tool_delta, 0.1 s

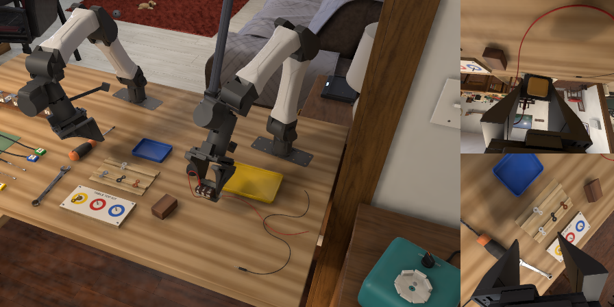R -374 737 948, 36 92 -17, 53 -35 -77, 73. L -40 766 770, -31 76 -57, 85 -5 -53, 51. Camera 859, 1 65 76, 100 -2 0

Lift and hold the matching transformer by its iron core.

R513523508495506509458 L500487495509500512490
